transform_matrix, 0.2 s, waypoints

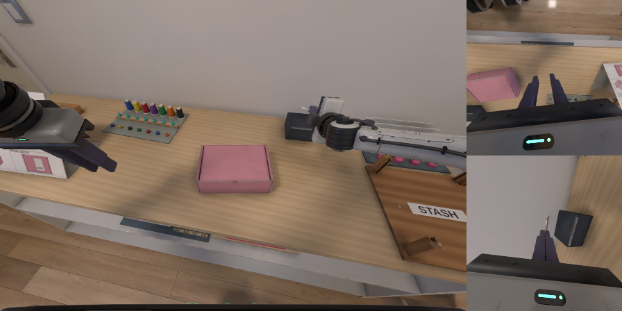R 686 -292 181, 93 -15 -35, -34 6 -94, 0. L 386 300 233, 26 0 -97, 0 100 0, 30. Base. Head 0 49. Camera 148 0 538, 66 0 -75, 0 -100 0
right matrix: -0.157 -0.341 0.927 0.686 -0.988 0.056 -0.147 -0.292 -0.001 -0.939 -0.345 0.181; gripper: 0.000
left matrix: -0.966 0.002 0.258 0.386 0.002 1.000 -0.003 0.300 -0.258 -0.003 -0.966 0.233; gripper: 0.030
base: 0.000 0.000 0.000
head: 0.001 0.851

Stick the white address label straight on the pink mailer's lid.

right matrix: -0.153 -0.339 0.928 0.683 -0.988 0.054 -0.143 -0.282 -0.002 -0.939 -0.344 0.182
left matrix: -0.966 0.002 0.258 0.386 0.002 1.000 -0.003 0.300 -0.258 -0.002 -0.966 0.233
head: -0.001 0.850
